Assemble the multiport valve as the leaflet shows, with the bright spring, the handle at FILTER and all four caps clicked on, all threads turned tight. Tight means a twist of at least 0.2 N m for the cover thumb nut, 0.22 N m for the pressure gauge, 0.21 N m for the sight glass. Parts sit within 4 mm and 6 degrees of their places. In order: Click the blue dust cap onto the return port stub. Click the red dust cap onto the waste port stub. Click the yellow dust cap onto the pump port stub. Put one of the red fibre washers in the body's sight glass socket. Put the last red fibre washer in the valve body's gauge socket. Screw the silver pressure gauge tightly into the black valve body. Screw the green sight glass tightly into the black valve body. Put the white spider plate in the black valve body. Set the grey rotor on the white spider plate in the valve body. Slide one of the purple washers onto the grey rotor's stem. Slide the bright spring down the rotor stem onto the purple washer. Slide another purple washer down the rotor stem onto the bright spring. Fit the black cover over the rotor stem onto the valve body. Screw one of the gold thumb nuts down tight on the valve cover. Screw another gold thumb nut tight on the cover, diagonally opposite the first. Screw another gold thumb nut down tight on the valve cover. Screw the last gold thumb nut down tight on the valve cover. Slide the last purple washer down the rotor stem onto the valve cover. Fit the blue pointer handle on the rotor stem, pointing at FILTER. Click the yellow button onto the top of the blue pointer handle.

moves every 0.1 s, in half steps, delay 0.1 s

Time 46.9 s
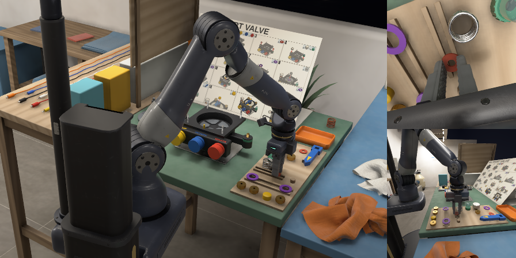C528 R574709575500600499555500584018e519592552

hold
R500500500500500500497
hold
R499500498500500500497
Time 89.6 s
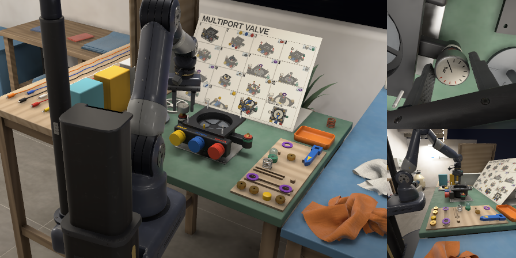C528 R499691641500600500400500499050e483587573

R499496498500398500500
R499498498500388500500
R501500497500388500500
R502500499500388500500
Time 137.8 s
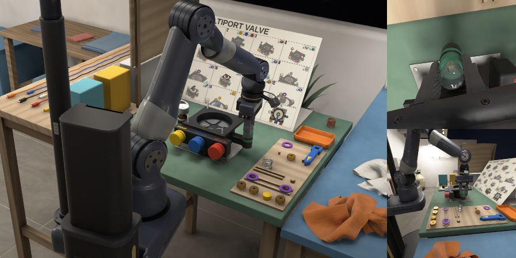C528 R553695608500600500452500412030e503588562

R499500498500608500500
R499500498500610500500
R500500500500604500500
R500500500500590500500
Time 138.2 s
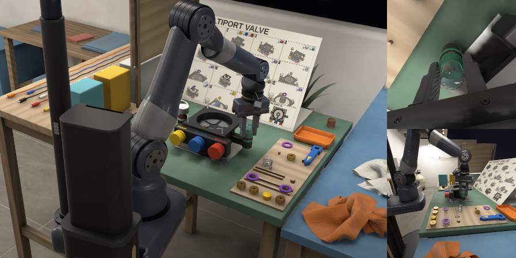C528 R553695608500600500404500472032e503588562

R500500500500564500500
R501500497500530500500
hold
hold
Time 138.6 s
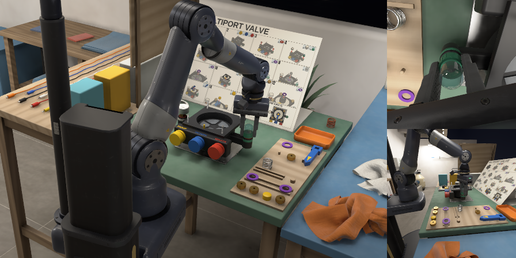C528 R553695609500600500401500517030e504588562

R499500498500504500512
hold
hold
hold
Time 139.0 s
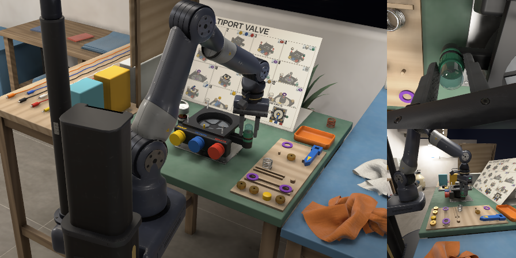C528 R553695608500600499402500518040e504588562

R500496500
R500484500
R499470498
R499458498502498499500
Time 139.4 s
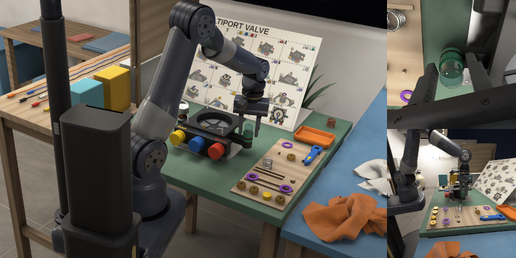C528 R553694608500600500402500519042e503588561

R500452500
R500460500500498500500
R500474500
hold
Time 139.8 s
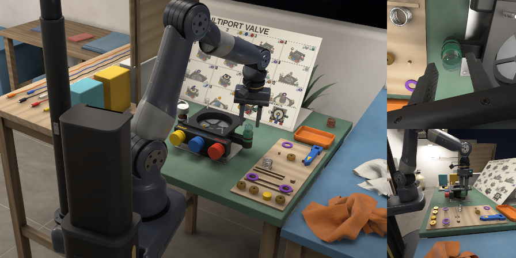C528 R553685608500600500402500518042e500585558

R499496498
hold
hold
R497492503500486500481
R491484510500468500500
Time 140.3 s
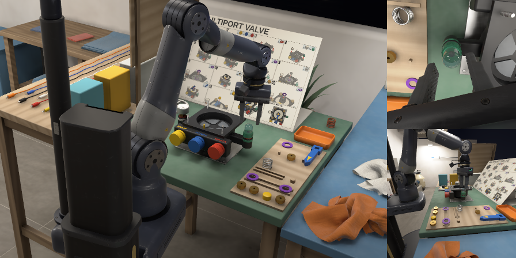C528 R553683608500600500401500517042e499585558

R474480529500446500500
R459480549500426500500
R447484564500414500500
R439490572500412500500
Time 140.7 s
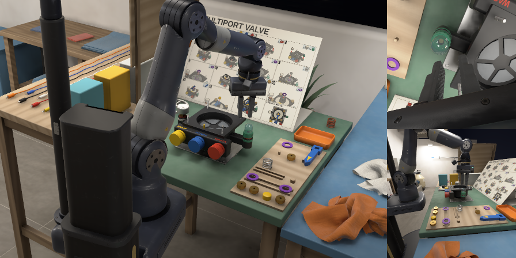C528 R548679615500600500402500478023e497585559

R435496577500410500500
R432498582501408502500
R432500582501410502500
R432500582500410500500
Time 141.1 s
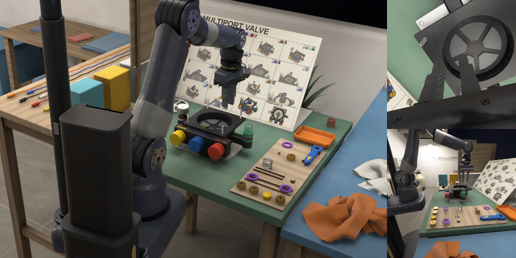C528 R535678632500600500438500422023e494587567

R432500582500410500500
R432498581501412502500
R432498581501410502500
R432498581501410502500
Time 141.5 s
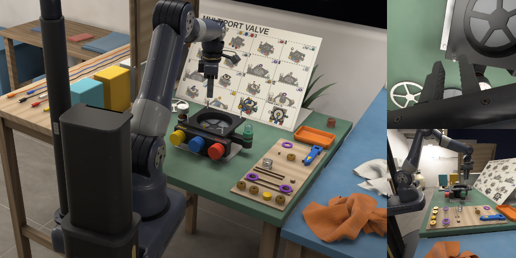C528 R520678651500600499501499400023e491591578

R432500582503410501500
R432500581503410501500
R433504578500410500500
R437512577500410500500
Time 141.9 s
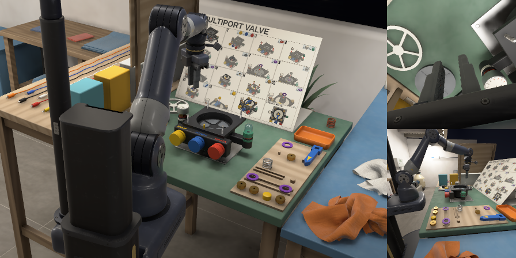C528 R505678669500600500564500423023e487599590

R441528571501410502500
R446542562501414502500
R463552544502430499500
R478556527502446499500
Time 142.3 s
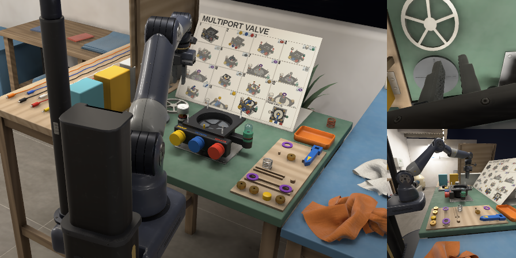C528 R493684685500600499598500479023e482611603

R492544512503466501500
R497530503501484502500
R499512498
R501504497500498500500
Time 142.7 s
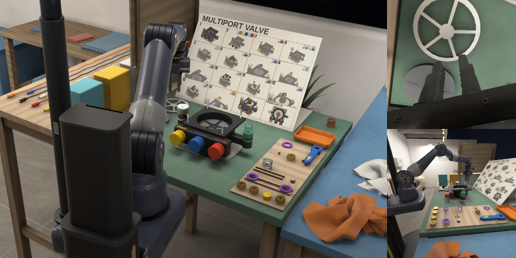C528 R490693689500600500600500507023e481617608

hold
R501498497
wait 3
R502498495
hold
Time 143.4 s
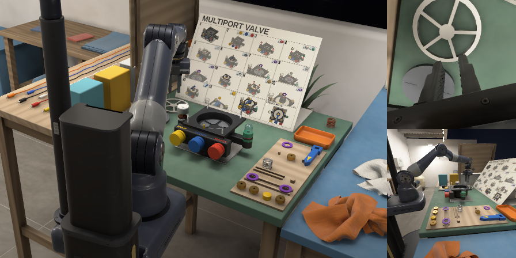C528 R490694689500600499600500508023e481617608

hold
hold
R501514497500500500495
R501532497
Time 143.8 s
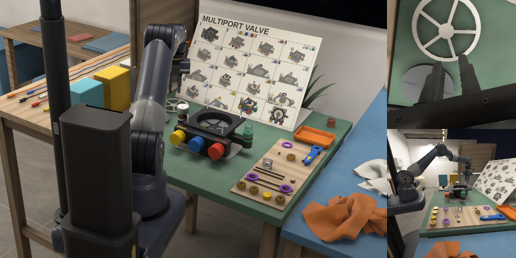C528 R490694689500600500600500508023e481617608

R501548497
R501556497
R501554497
R501548497
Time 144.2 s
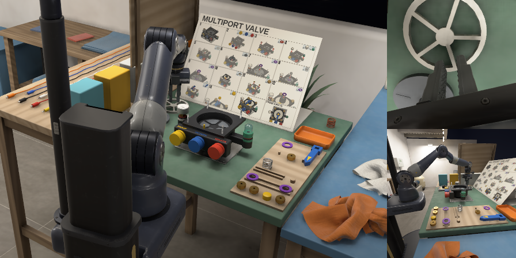C528 R490706689500600499600500508018e482620610

R501534497
R501520497
R499508498
hold
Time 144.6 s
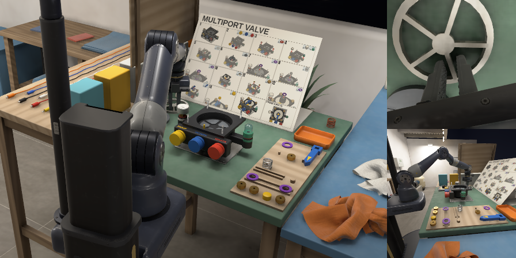C528 R490712689500600499600500508018e482623611

hold
R501498497502500499493
hold
R502498499501500502493
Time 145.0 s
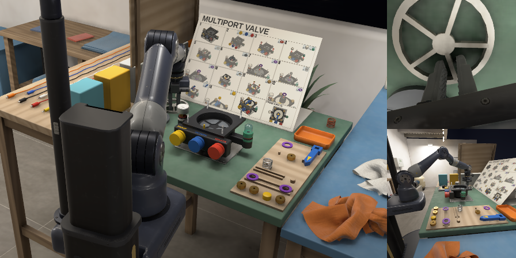C528 R490713689500600500600500508012e482622611

R502498499501500502496
hold
R499498498500500500497
hold
